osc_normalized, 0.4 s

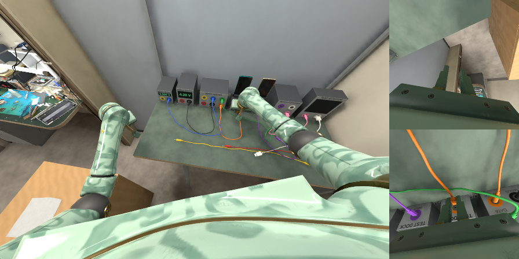R 579 -371 53, 38 -15 -91, 34 94 -1, 12. L 531 254 125, 44 25 -87, -51 86 -1, 26. Base. Head -11 57. Camera 107 -13 654, 54 -10 -84, -19 -98 0

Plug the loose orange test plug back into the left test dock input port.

[0.035, -0.014, -0.025, 0.001, 0.003, 0.005, 1.00, 0.000, 0.000, 0.000, 0.000, 0.000, 0.000, 0.53, 0.000, 0.000, 0.000, 0.000, 0.000]
